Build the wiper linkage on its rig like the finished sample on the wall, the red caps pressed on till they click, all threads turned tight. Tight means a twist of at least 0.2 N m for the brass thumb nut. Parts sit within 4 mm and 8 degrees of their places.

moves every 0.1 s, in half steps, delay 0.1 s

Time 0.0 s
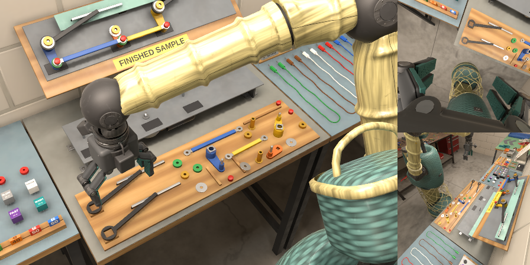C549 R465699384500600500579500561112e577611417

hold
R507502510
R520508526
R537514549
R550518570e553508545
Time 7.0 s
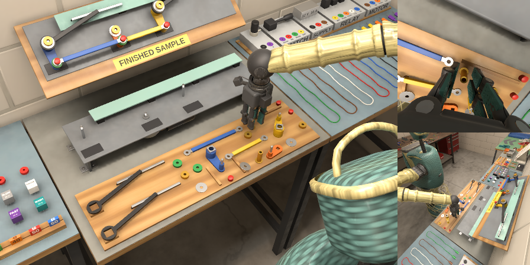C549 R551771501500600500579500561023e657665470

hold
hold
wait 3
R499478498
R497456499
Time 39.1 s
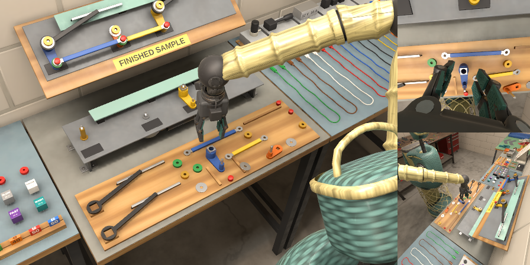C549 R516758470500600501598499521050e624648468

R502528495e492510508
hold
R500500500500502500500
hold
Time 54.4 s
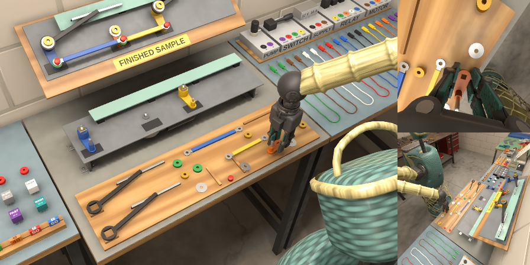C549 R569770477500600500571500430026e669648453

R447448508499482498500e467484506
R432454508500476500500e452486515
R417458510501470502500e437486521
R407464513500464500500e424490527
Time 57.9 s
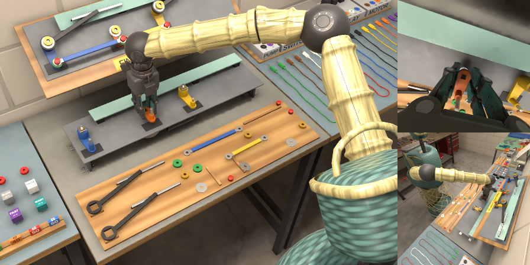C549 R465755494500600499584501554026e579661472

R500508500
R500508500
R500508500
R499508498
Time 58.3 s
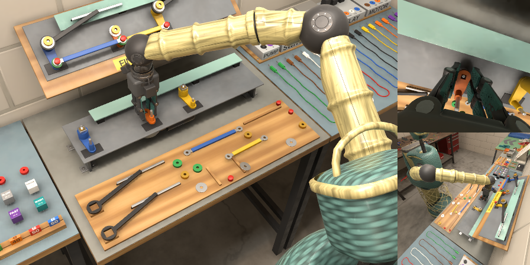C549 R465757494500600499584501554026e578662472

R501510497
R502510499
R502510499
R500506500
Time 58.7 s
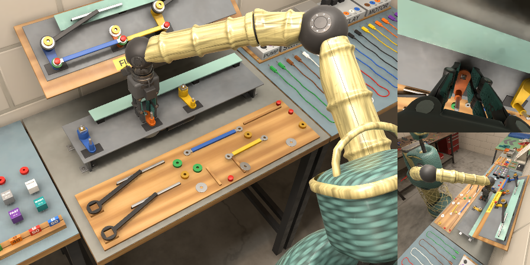C549 R465759494500600499584501554026e578662472

hold
hold
R501502497500500500520
hold
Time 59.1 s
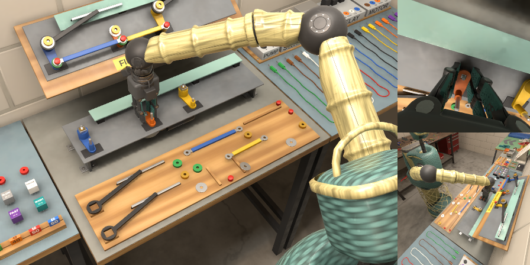C549 R465760494500600499584500554026e577663472

hold
R500500500
hold
hold
R500500500
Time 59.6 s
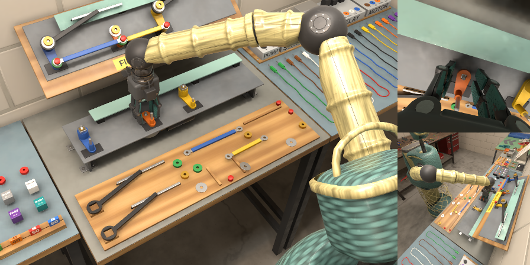C549 R465760493500600499584500554046e577663472

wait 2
R500480500
R499456498500500500490e507486495
R497430493500506500484e508474488
R496416486500514500500e506462480
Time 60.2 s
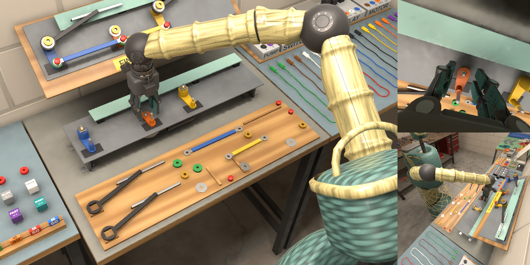C549 R465754493500600499584501554038e578661472

R490424467502520499500e499458472
R483444446502526499500e489458470
R474472426500534500500e478462466
R469490411500542500500e469460459
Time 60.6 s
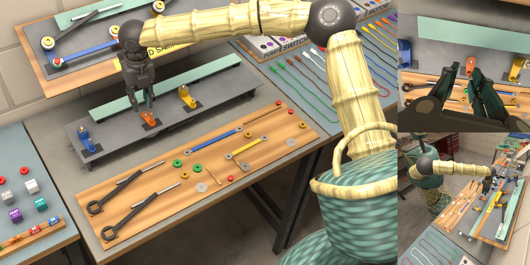C549 R462739485500600500592500538030e578653466

R468504403500548500500e461462456
R467504401500550500500e458462451
R468510403498552501500
R467514405498552501500
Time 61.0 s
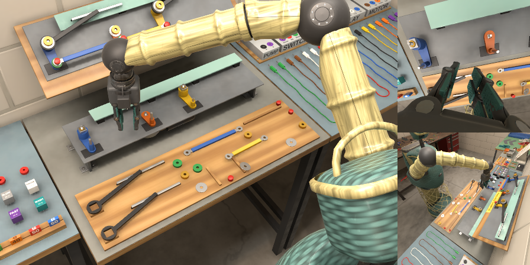C549 R455740464500600500600500503030e570644457

R469520404500554500500e450468441
R469526404500552500500e448472442
R471532414498548501500e449480444
R473538424498542501500e451486448
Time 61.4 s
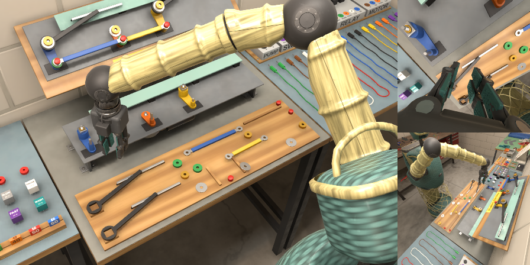C549 R448745444500600500593500465030e559637444

R477548434500536500500e452496456
R481552447501532502500
R487560460501526502500
R492564471500522500500
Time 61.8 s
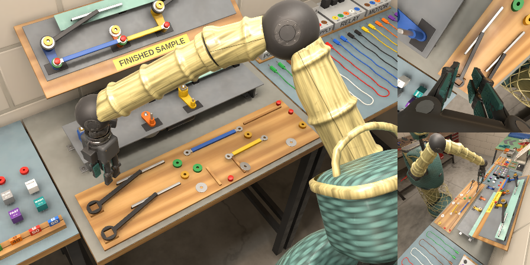C549 R444756431500600500580500441030e548635433

R495558485498514501500e471520493
R498544495498506501500e483518505
R502524499500502500500e491510504
hold
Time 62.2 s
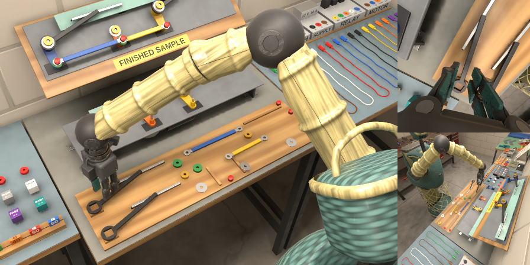C549 R443767428500600500575500434030e541639430

R499498498
hold
hold
hold
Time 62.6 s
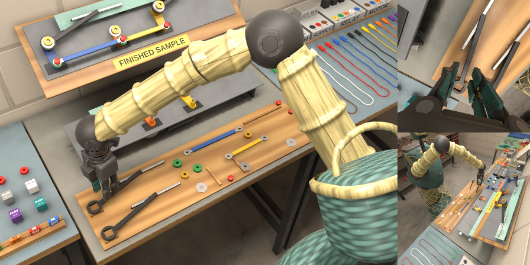C549 R443767428500600500575500434030e541639430

hold
R502518499500502500500
R504534498500504500500
R504536498
R504526498
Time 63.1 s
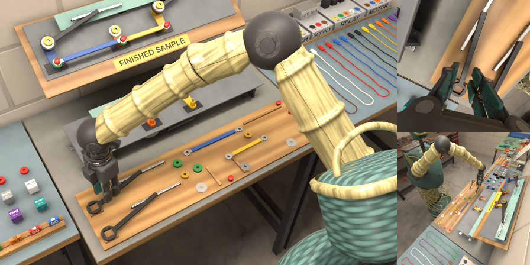C549 R443772427500600500574500432030e538641430

R502516499
hold
hold
R502498499500500500470
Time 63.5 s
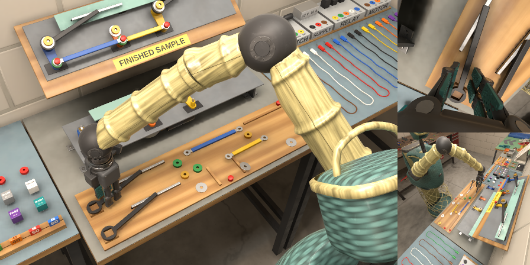C549 R443775427500600500574500432030e538642430

hold
hold
hold
hold
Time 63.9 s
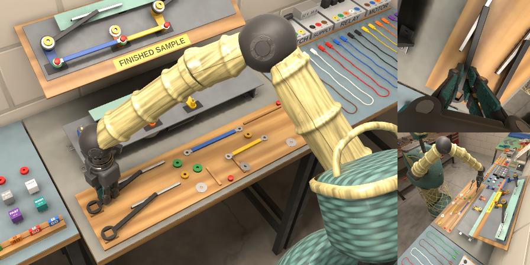C549 R444775427500600500574500432013e538641430

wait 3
R500478500e512492503
R500456500e523482503
R505440507e529476502
R508436514e534474503
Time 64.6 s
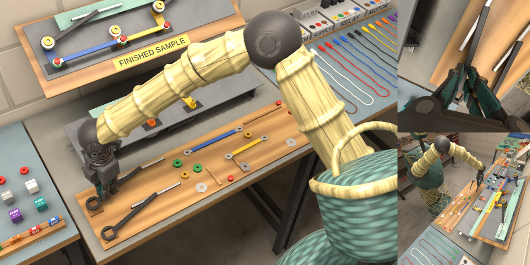C549 R444769428500600500574500432013e540640430

R513436525e541474508
R522442536
R529448551
R536452563e553484527
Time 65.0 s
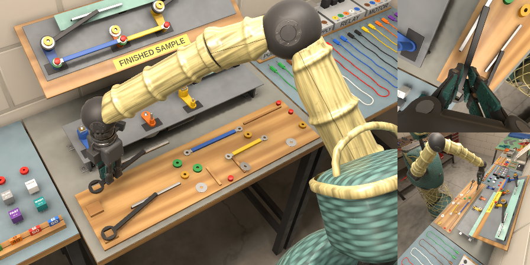C549 R448756434500600500574500432013e549634432

R543458573e559490535
R548462584e562492536
R552466588e562496536
R553472590e560500537
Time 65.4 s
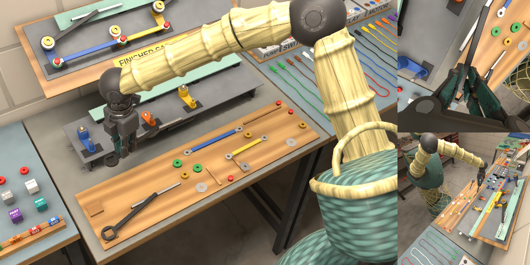C549 R457747451500600500574500432013e561632439

R554478592e557504536
R552482593e554506533
R552484593e552508534
R554488592e549510533
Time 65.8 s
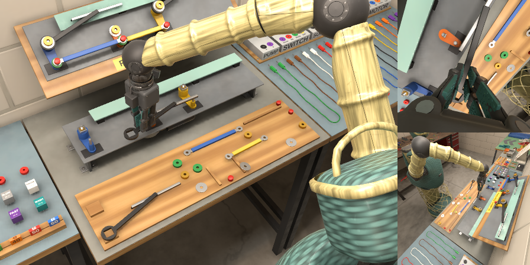C549 R469742471500600499574500432013e575632447

R555490594e549514531
R555492594e547516532
R554494592500498500500e544518531
R554496592e541518528
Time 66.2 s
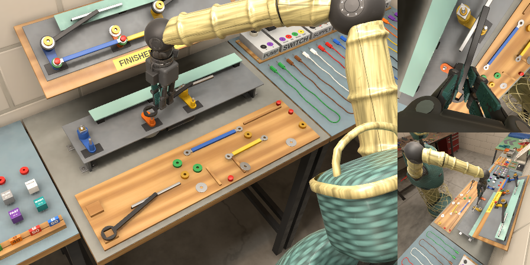C549 R481740491500600499574500433013e586636455

R554496592e539522529
R553496595e534522529
R554502592e532526527
R553506590e527528527
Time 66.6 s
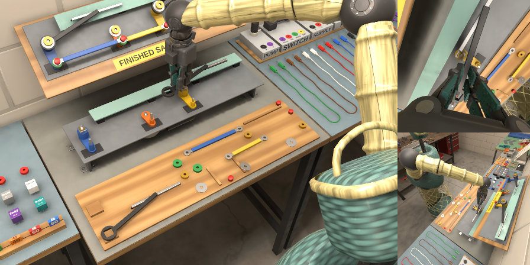C549 R495740514499600499574500433013e597642463

R545514576e519526524
R532522558e512524521
R517526529e504518514
R504520509e498508505
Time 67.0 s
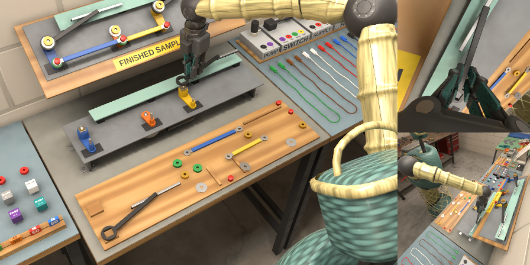C549 R502744527499600499574500433013e600647467

R499514498e496504502
R498512496e497504503
hold
R500502500
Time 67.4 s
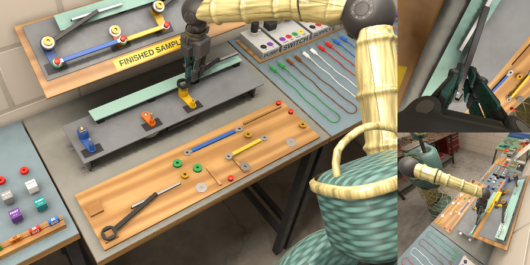C549 R502747527500600499574500433013e600648468

hold
hold
hold
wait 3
R498498501501500497500
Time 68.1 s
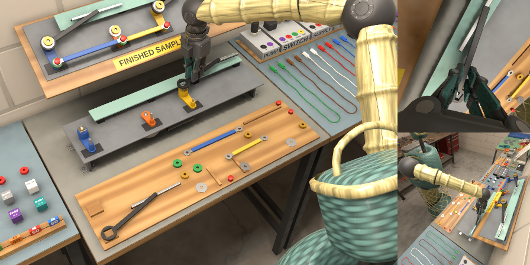C549 R503747527500600499574500433013e600649468

R498500501
R499504498
R501508497
R500508500
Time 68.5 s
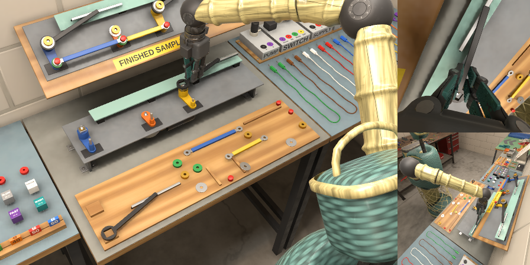C549 R502748527501600500574499433013e599649468

R500508500
R500506500
R499506498
R499506498
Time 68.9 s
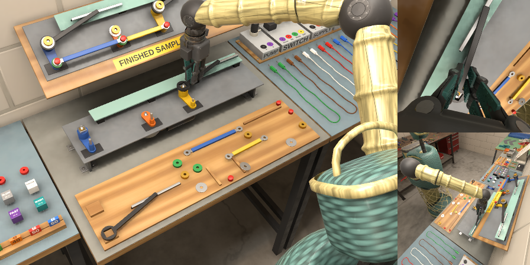C549 R502750528501600500574499433013e598649469

R500508500
R500506500
R500504500
hold
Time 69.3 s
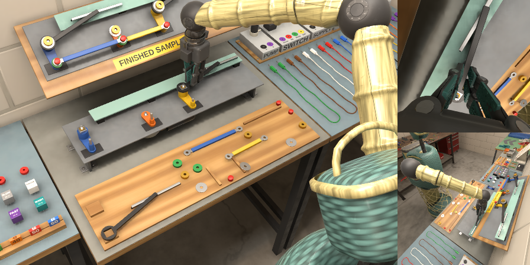C549 R502752528501600500574499433013e598650469

hold
R500502500500500500517
hold
hold
R499498498
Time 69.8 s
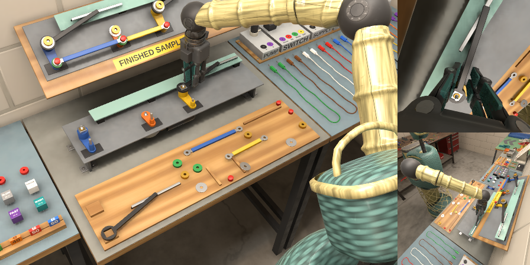C549 R502752528500600500574500433030e598650469

hold
hold
hold
R499482498
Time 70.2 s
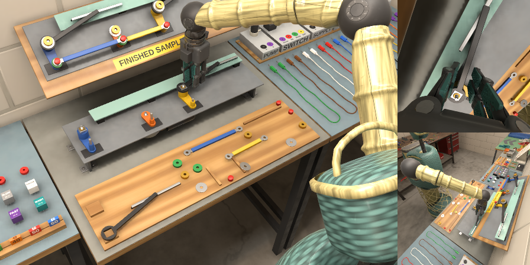C549 R502752528500600500574500433030e598650469

R497464493
R488458468e506478484
R478468440e502472479
R468480418e492466473
